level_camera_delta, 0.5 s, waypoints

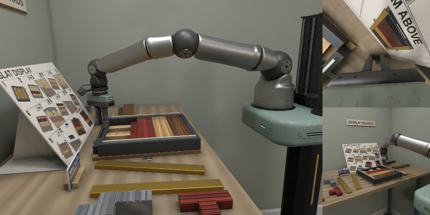R -255 288 961, 0 100 0, -87 0 50, 21. Base. Camera 1150, -1 23 97, 100 3 0

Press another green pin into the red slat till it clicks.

R500500500500500500479
